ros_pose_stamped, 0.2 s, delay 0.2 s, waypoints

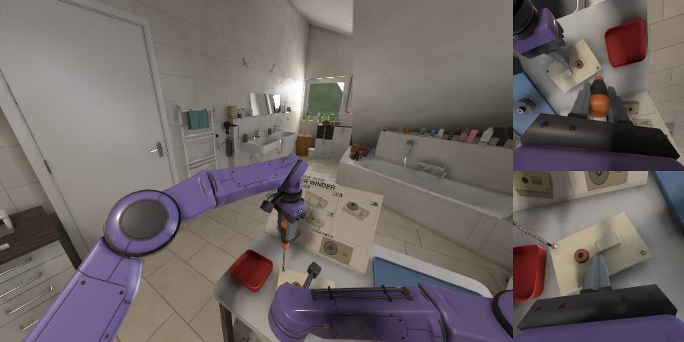R 489 -42 56, 65 -21 -73, -31 -95 0, 0. L 573 27 212, 0 0 -100, 73 68 0, 29. Base. Camera 137 21 590, 90 21 -38, 23 -97 0
right_pose: {position: {x: 0.4887, y: -0.0419, z: 0.0559}, orientation: {x: 0.918, y: -0.148, z: 0.362, w: 0.056}}
right_gripper: {position: 0.0000}
left_pose: {position: {x: 0.5733, y: 0.0269, z: 0.2116}, orientation: {x: 0.400, y: 0.916, z: 0.000, w: 0.002}}
left_gripper: {position: 0.0293}
base: {forward: 0.0000, left: 0.0000, turn_left: 0.000}

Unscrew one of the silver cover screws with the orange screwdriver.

right_pose: {position: {x: 0.4896, y: -0.0444, z: 0.0459}, orientation: {x: 0.923, y: -0.149, z: 0.352, w: 0.057}}
right_gripper: {position: 0.0001}
left_pose: {position: {x: 0.5738, y: 0.0249, z: 0.2116}, orientation: {x: 0.830, y: 0.558, z: 0.000, w: 0.000}}
left_gripper: {position: 0.0000}
base: {forward: 0.0002, left: 0.0000, turn_left: 0.000}
